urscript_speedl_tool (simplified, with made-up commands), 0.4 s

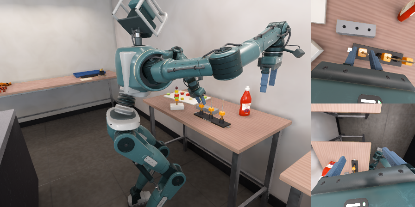R 445 211 723, 0 100 0, -69 0 -72, 110. L 281 420 1138, 42 87 26, 52 0 -85, 37. Base. Camera 518, -2 34 94, 100 6 0

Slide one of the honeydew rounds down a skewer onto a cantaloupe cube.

right: speedl(in_tool([0.000, 0.000, 0.000, 0.00, 0.00, 0.00]), a=5)
right: rq_move(0)
left: speedl(in_tool([0.158, -0.040, -0.015, -0.01, 0.00, 0.02]), a=5)
left: rq_move(157)
set_base([0.000, 0.000, 0.000])
